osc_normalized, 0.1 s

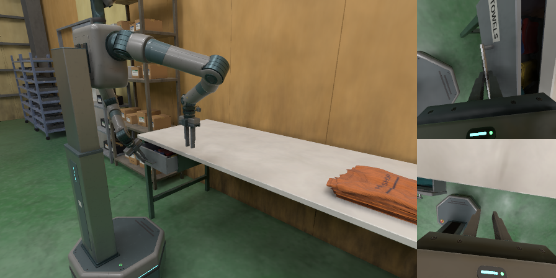R 354 -323 903, 0 0 -100, 0 -100 0, 34. L 318 153 685, 54 0 -84, 84 0 54, 14. Base. Camera -511 -1357 1356, 67 68 -30, 71 -70 -1

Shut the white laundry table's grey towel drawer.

[0.000, 0.000, 0.000, 0.000, 0.000, 0.000, 0.46, 0.060, 0.000, 0.000, 0.001, -0.032, 0.001, 1.00, 0.000, 0.000, 0.000]
